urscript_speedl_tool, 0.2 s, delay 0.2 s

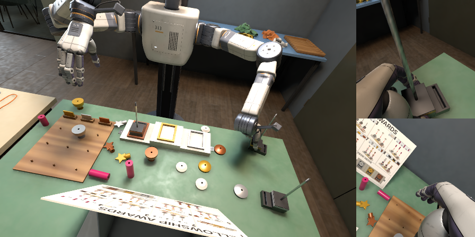R -248 306 490, 0 100 0, -14 0 -99, 96, tips 15 -12 123, 21 106 124, 4 106 125, -13 107 122, -28 104 102. L 447 604 507, 42 89 -19, -42 0 -91, 53, tips 15 -11 124, 24 -79 126, 6 -79 125, -10 -40 66, -21 -39 59. Base. Camera 1417, 8 69 72, 99 -12 0

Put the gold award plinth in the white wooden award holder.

speedl(in_tool([0.000, 0.000, 0.000, 0.00, 0.00, 0.00]), a=5) # right
rq_move(0) # right
set_thumb([0.000, 0.000, 0.000]) # right
set_index([0.000, 0.000, 0.000]) # right
set_middle([0.000, 0.000, 0.000]) # right
set_ring([0.000, 0.000, 0.000]) # right
set_little([0.000, 0.000, 0.000]) # right
speedl(in_tool([0.003, 0.003, -0.003, 0.00, 0.00, 0.00]), a=5) # left
rq_move(159) # left
set_thumb([0.000, -0.009, -0.002]) # left
set_index([-0.001, 0.008, -0.001]) # left
set_middle([0.000, 0.014, -0.003]) # left
set_ring([0.001, 0.002, -0.016]) # left
set_little([0.003, -0.005, -0.011]) # left
set_base([0.000, 0.000, 0.00])
